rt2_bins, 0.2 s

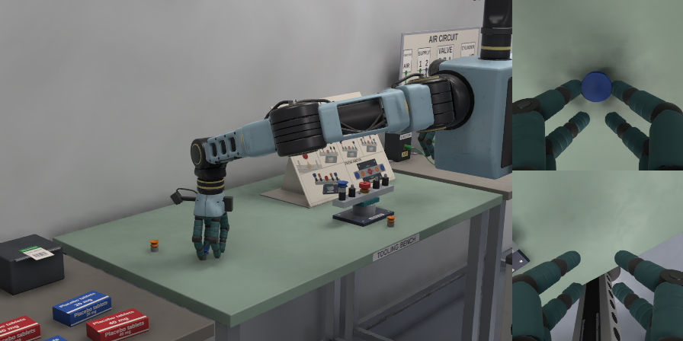R 324 -283 151, -1 0 -100, -53 -85 1, 32, tips 19 -24 131, 19 24 131, -19 23 131, -19 -23 131. L 476 433 27, 0 0 -100, 49 -87 1, 24, tips 18 19 132, 19 -21 132, -19 -16 131, -19 16 131. Base. Camera -649 1492 602, 66 -71 -25, -73 -68 0

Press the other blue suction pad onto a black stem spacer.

0 128 128 128 128 128 128 182 128 128 128 128 128 128 128 128 128 128 128 128 128 128 128 128 128 128 239 128 115 119 128 149 114 128 148 115 128 108 115 128 128 128
